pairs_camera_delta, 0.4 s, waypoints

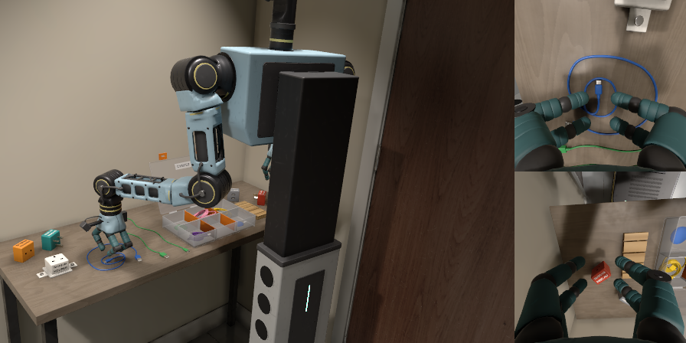R 73 21 1702, -8 94 32, -74 16 -65, 40, tips 19 -28 131, 19 28 131, -19 28 131, -19 -28 131. L -428 241 1293, -8 94 32, -75 -27 61, 24, tips 19 20 109, 19 -21 110, -19 -20 109, -19 20 109. Base. Camera 1465, 8 -94 -33

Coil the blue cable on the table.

R: position x=+0 y=+0 z=+0 rotation rx=+0.0 ry=+0.0 rz=-0.1 grip=+1 thumb thumb_x=+0 thumb_y=+0 thumb_z=+0 index index_x=+0 index_y=+0 index_z=+0 middle middle_x=+0 middle_y=+0 middle_z=+0 ring ring_x=+0 ring_y=+0 ring_z=+0 | L: position x=+0 y=-2 z=-1 rotation rx=-3.8 ry=+42.1 rz=+14.5 grip=-1 thumb thumb_x=+0 thumb_y=+0 thumb_z=+0 index index_x=+0 index_y=+1 index_z=-1 middle middle_x=+0 middle_y=+0 middle_z=+0 ring ring_x=+0 ring_y=-1 ring_z=+0 | base forward=+0 left=+0 turn_left=+0.0
